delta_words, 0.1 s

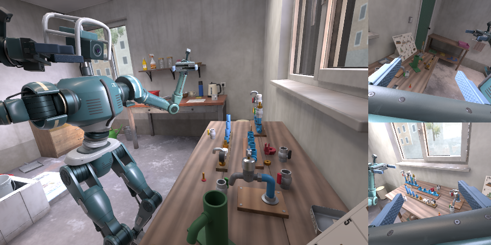R -303 -75 509, 93 10 35, 35 -8 -93, 110. L 5 -22 955, -5 13 -99, -100 -4 5, 110. Base. Camera 1222, -2 28 96, 100 9 0

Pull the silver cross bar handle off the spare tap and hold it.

R right 0 L right 0 B552474538
